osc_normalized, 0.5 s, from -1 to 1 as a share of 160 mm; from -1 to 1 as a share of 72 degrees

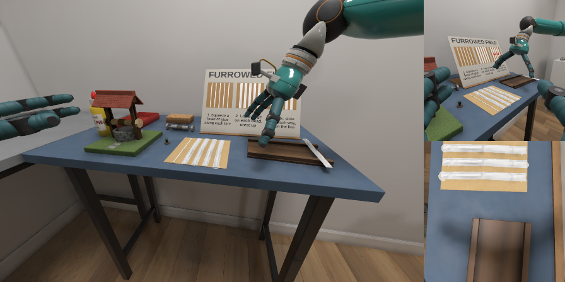R 526 -148 869, 11 41 -90, 98 -20 3, 126, tips 0 -91 135, 12 89 137, -12 90 136. L 427 207 941, 47 -87 13, -88 -47 -1, 99, tips 0 59 146, 12 -58 147, -12 -57 147. Base. Head -5 25. Camera 194 -8 990, 90 -8 -42, -9 -100 0

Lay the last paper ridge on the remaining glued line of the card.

[-0.186, -0.711, -0.033, -0.006, -0.001, -0.024, -1.00, 0.000, 0.000, 0.000, 0.000, 0.000, 0.000, 0.000, 0.000, 0.000, 0.000, 0.000, 0.000, 0.000, 0.000, 0.000, -0.58, 0.000, 0.000, 0.000, 0.000, 0.000, 0.000, 0.000, 0.000, 0.000, 0.000, 0.000, 0.000, 0.000, 0.000]
